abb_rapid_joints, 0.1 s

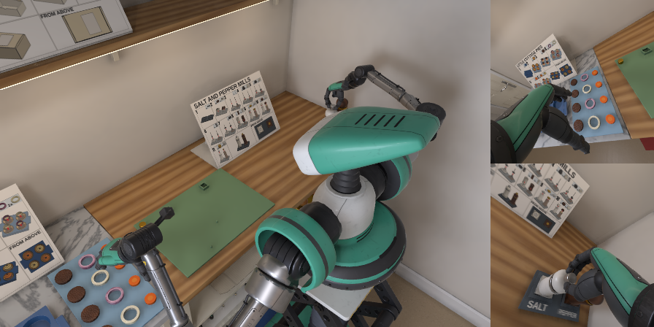R joints 68 100 -58 84 103 -61 -15, 433 -614 189, -1 0 -100, 100 -3 -1, 17, tips 15 31 124, 24 62 125, 6 65 125, -10 40 59, -21 39 54. L joints -4 55 55 126 63 -108 16, 342 480 239, 0 0 -100, -96 -26 0, 96, tips 15 12 123, 21 -106 124, 4 -106 125, -13 -107 122, -28 -104 102. Torso joints 266. Base. Camera -231 654 1037, 52 -55 -65, -73 -69 0
T_ROB_R: MoveAbsJ [68.5,99.9,-57.8,83.5,102.8,-60.6,-15.2], vmax, fine, tool0;
T_ROB_R: g_MoveTo 17.2;
T_ROB_R: Set_thumb [15.0,31.2,124.4];
T_ROB_R: Set_index [23.5,62.2,124.9];
T_ROB_R: Set_middle [6.0,64.5,125.5];
T_ROB_R: Set_ring [-9.7,40.1,59.1];
T_ROB_R: Set_little [-21.0,39.4,53.7];
T_ROB_L: MoveAbsJ [-3.9,55.0,55.4,126.4,63.2,-107.5,16.0], vmax, fine, tool0;
T_ROB_L: g_MoveTo 96.0;
T_ROB_L: Set_thumb [15.1,12.0,123.1];
T_ROB_L: Set_index [21.1,-105.7,124.2];
T_ROB_L: Set_middle [4.0,-106.2,125.3];
T_ROB_L: Set_ring [-12.5,-106.9,121.5];
T_ROB_L: Set_little [-28.1,-104.4,102.2];
Set_torso [266.1];
Set_base [0.0,0.0,0.0];

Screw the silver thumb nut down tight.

T_ROB_R: MoveAbsJ [64.4,102.3,-54.8,93.0,82.9,-59.9,22.8], vmax, fine, tool0;
T_ROB_R: g_MoveTo 2.2;
T_ROB_R: Set_thumb [16.0,38.7,121.9];
T_ROB_R: Set_index [23.2,59.5,123.9];
T_ROB_R: Set_middle [5.9,59.2,122.8];
T_ROB_R: Set_ring [-9.8,40.6,57.4];
T_ROB_R: Set_little [-20.8,39.9,52.5];
Set_base [0.1,0.1,0.0];
